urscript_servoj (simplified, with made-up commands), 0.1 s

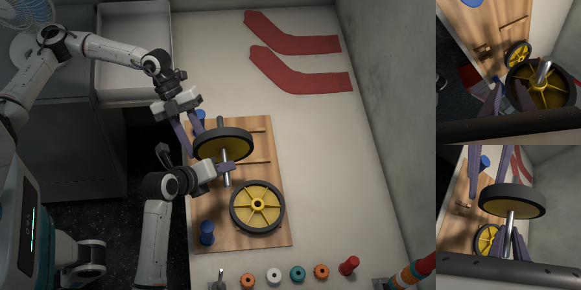R joints 86 5 -72 85 -131 71 -20, 602 138 219, 64 42 -64, 71 -2 70, 18. L joints 84 68 -75 99 -62 58 100, 539 213 186, 35 -68 -65, 87 -3 50, 36. Torso joints 291. Base. Camera 478 -386 1303, 9 48 -87, 99 -13 3
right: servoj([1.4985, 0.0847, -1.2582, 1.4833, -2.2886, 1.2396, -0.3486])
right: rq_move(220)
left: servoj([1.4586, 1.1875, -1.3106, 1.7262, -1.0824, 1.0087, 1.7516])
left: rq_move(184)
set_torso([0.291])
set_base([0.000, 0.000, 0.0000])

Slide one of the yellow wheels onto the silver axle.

right: servoj([1.4962, 0.0896, -1.2554, 1.4912, -2.2923, 1.2357, -0.3426])
right: rq_move(255)
left: servoj([1.4583, 1.1886, -1.3107, 1.7280, -1.0826, 1.0087, 1.7518])
set_base([0.000, 0.000, -0.0004])
